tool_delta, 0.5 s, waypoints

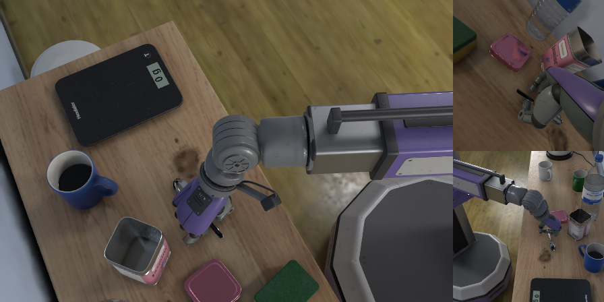R -33 848 251, 17 98 14, -76 22 -62, 6, tips 17 30 104, 18 65 104, 6 36 87, -9 31 78, -18 32 70. Camera 851, -1 91 42, 100 1 0

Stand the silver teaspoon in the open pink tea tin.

R500502508500500500501t500501500i499501502m500499500r500500500l501500501
